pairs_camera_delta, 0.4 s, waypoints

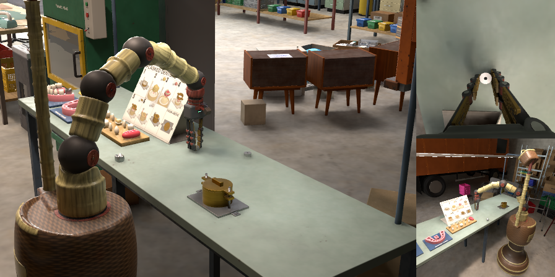R -53 23 2523, 0 94 34, -75 22 -62, 29. Base. Camera 1786, 0 -94 -35

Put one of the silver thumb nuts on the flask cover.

position x=+1 y=-71 z=-34 rotation rx=+0.1 ry=-0.9 rz=-0.5 grip=-9 | base forward=+0 left=+0 turn_left=+0.0
